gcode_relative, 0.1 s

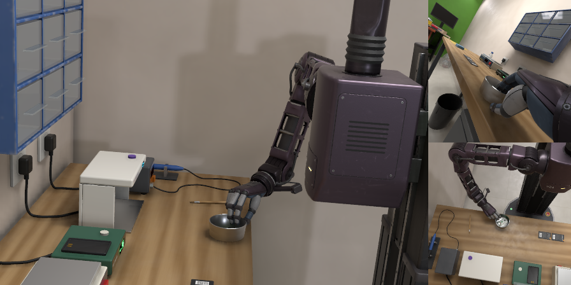R 231 -278 21, 24 53 -81, 61 57 55, 18, tips 13 24 104, 20 55 105, 5 55 105, -8 34 56, -18 33 50. Camera 271 1085 594, 2 -96 -27, -100 -4 7

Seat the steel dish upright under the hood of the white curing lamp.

G91 G1 X0.0 Y0.0 Z0.0 A0.0 B0.0 C0.0 S17.0
M100 (thumb) -0.6 3.0 -0.2
M100 (index) 0.0 -2.1 0.0
M100 (middle) 0.0 -2.6 0.0
